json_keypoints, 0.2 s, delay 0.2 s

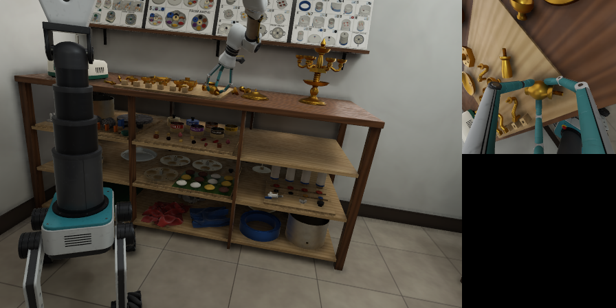R 255 -594 838, 48 13 -86, -86 28 -44, 35, tips 0 -17 199, 17 9 199, -31 17 199. Base. Camera -1129 -148 1016, 87 -36 -33, -34 -93 10
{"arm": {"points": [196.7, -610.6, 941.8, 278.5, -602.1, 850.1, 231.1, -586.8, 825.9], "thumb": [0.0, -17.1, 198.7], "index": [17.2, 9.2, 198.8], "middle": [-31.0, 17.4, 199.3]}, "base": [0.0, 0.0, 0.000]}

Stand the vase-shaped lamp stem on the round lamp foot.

{"arm": {"points": [196.6, -611.2, 955.5, 272.0, -600.7, 860.6, 237.5, -589.5, 842.9], "thumb": [0.0, 0.3, 192.2], "index": [-7.8, -3.9, 188.3], "middle": [-5.0, 3.5, 191.7]}, "base": [-0.2, -0.1, 0.000]}
